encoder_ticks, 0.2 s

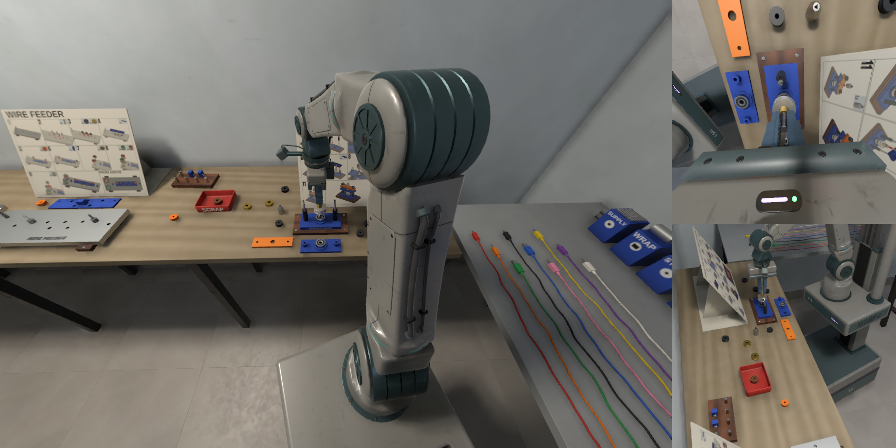R joints 12 11 14 105 -3 64 -69, 501 -2 118, 0 0 -100, 95 -31 0, 9. Torso joints 344. Camera -1 123 556, 64 -23 -73, -33 -94 0
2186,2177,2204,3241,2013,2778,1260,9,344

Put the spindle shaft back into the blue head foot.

2185,2179,2204,3244,2013,2774,1262,0,345
